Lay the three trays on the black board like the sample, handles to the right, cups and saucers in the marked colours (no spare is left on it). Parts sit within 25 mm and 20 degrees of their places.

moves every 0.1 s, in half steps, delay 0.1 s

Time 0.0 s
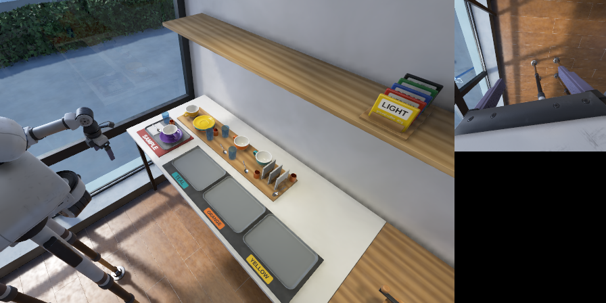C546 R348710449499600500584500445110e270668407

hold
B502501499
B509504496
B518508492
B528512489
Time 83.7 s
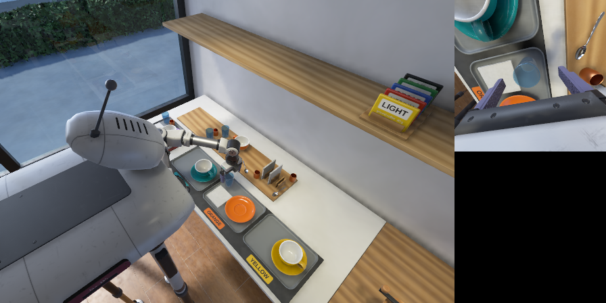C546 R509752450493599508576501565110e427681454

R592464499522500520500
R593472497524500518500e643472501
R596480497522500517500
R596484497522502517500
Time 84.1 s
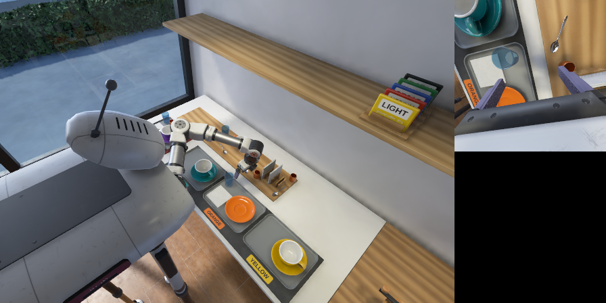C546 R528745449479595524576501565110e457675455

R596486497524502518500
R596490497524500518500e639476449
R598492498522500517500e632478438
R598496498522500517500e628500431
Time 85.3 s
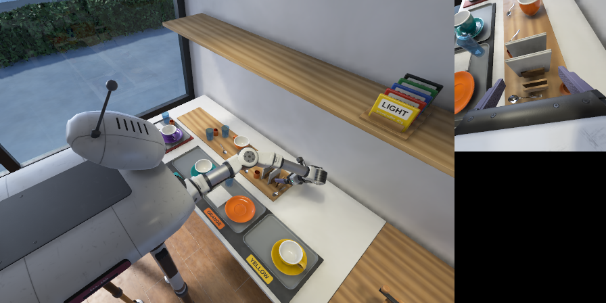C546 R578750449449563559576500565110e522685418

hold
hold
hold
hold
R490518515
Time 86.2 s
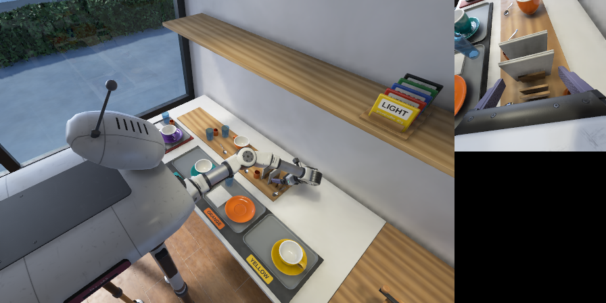C546 R574756454450563559576499565110e518688423

R485520516
hold
hold
hold
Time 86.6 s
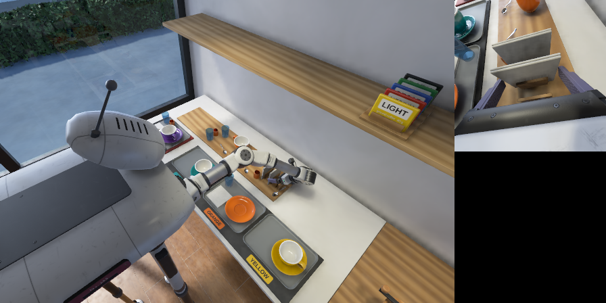C546 R571760457450563559576500565110e517688425

R500500500
R500500500499500499483
hold
hold
hold
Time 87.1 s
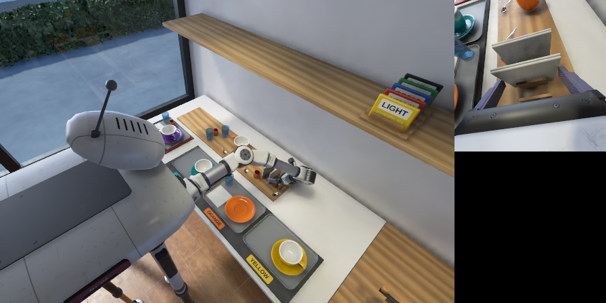C546 R571760457450563559576499565106e516688425

R500498500
R501478501
R500456500
R498434496496500496500
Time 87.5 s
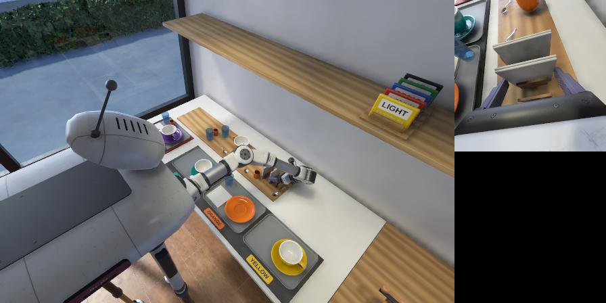C546 R571756457450563559576499565094e516685426

R496424489490500491500
R488438465482500484500
R479466442476500479500
R474490426472500478500
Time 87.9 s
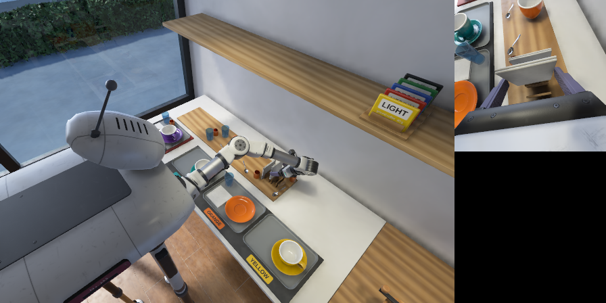C546 R569743452456573553576499565094e507673432

R473506422470500476500
R472516420470500476500
R472520420470500476500
R472524420470498476500
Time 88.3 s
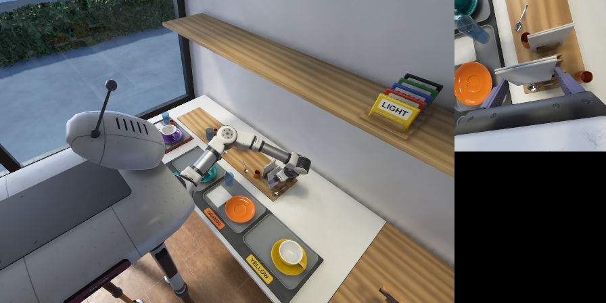C546 R564745435471589536577499564094e495670441

R472526420470498476500
R472528420470500476500
R474528421469500475500
R474528421467500476500
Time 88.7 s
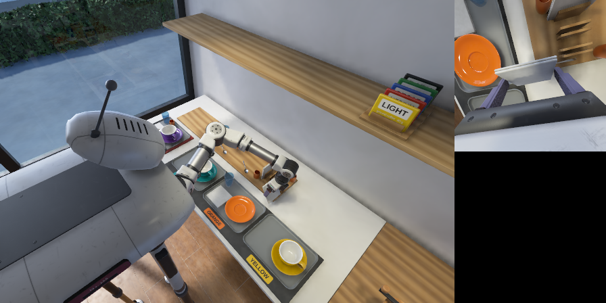C546 R558751418488598516577499564094e483674448

R475526422469500478500
R475526422470500476500
R475526422470500476500
R475526422470500476500
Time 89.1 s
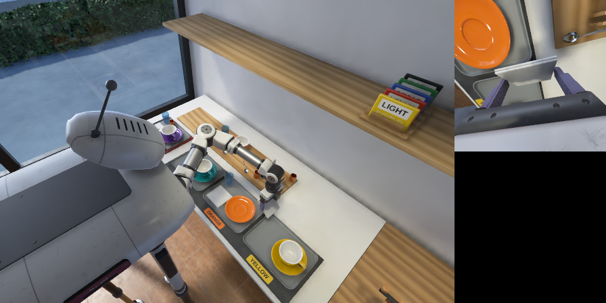C546 R552756401506600493577500564094e472684453

R475526422470500476500
R474526424470500476500
R474526426470500476500
R476528428470500476500
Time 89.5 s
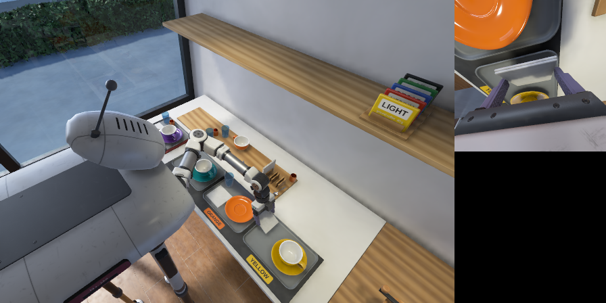C546 R547761386521594475577500564094e464693456

R476528431470500476500
R481530440473500479500
R486532456479500481500
R493532475488500489500
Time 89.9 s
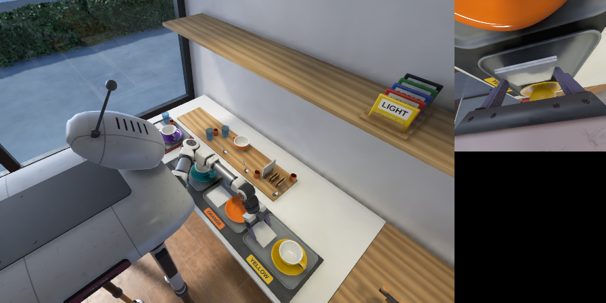C546 R542768370538580454577500564094e450714455

R497528492496500496500
R500518500
hold
hold
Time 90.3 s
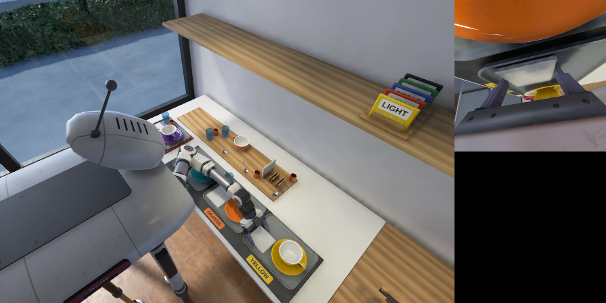C546 R541773367541577451577500564094e448717454

hold
hold
hold
R500500500500500500517
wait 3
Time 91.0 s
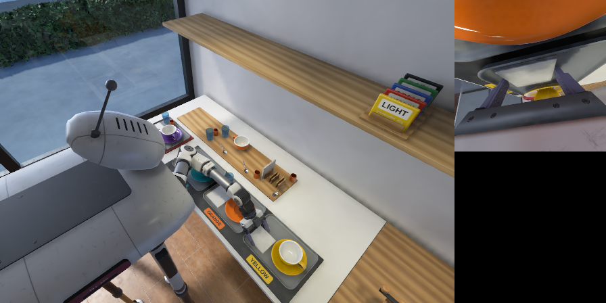C546 R541773368541577451577500564105e448717454

hold
hold
R501496501
R506478511503496503500
R514462523506494505500
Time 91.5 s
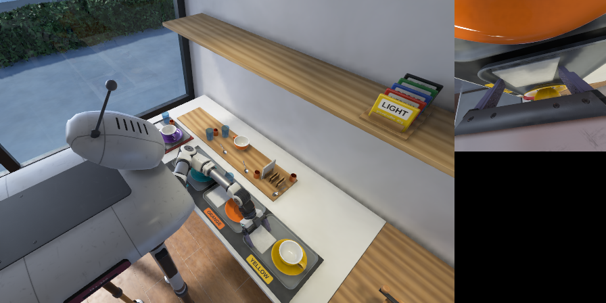C546 R542773368541577451577500564110e448717454

R531462549509492508500
R550470576512488511500
R559478590514484515500
R561484594515484516500
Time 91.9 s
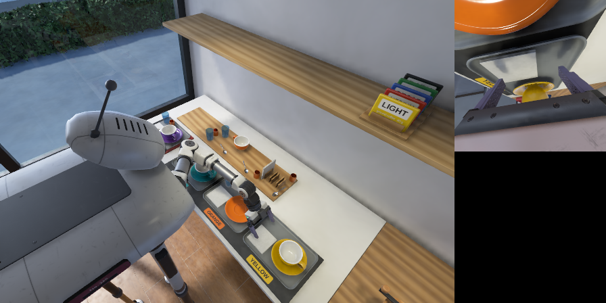C546 R550765381539583461571500570110e455705456

R561486594514484515500
R562488595514484515500
R561490597515484516500
R561490597515484516500e555472490
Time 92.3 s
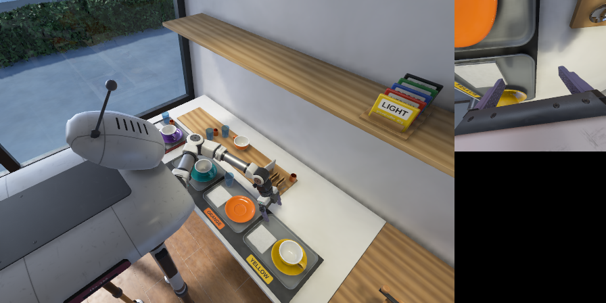C546 R561762399533590473563500577110e462699456

R562490595512484516500
R561490594512484516500
R560490596514484518500
R560490596512484519500
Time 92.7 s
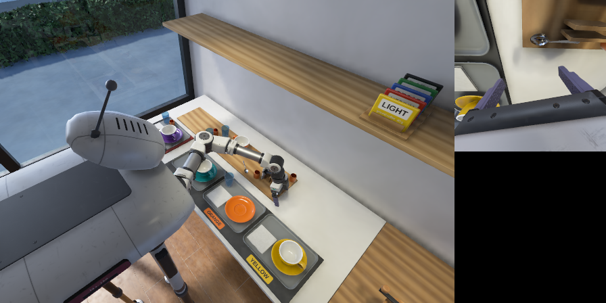C546 R576760423522597487552500585110e478692452

R561492594511484518500
R559492593511484518500
R556492590511484518500
R553494585510486516500
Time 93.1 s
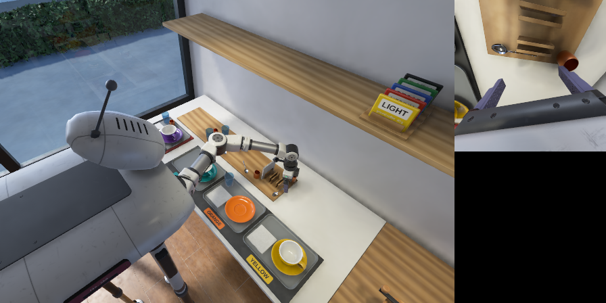C546 R589757443509600496542500591110e496690443

R545498572508488515500
R535500557506490511500
R519500533505494507500
hold
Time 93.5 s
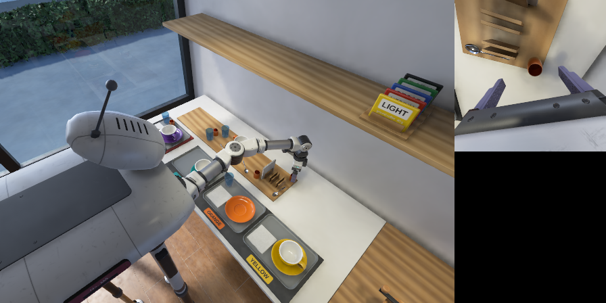C546 R597756456500600500534500594110e510691432

hold
R500502503501500499500
hold
hold
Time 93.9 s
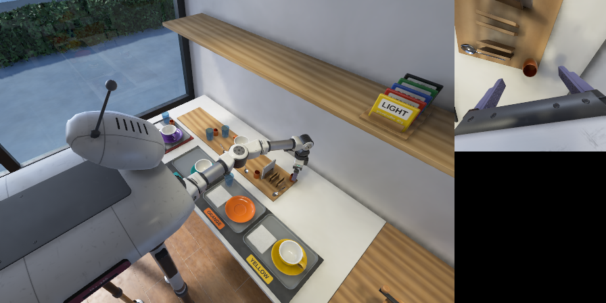C546 R598756458499600502534499594110e513692430

hold
R500524500500500500460
R499546499500500500460
R499558499500500500460
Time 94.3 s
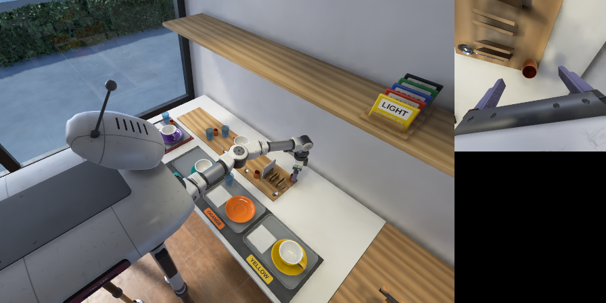C546 R598761458499600502534499594105e512694430

R500552500500500500460
R500544500500500500463
R500532500
R500518500
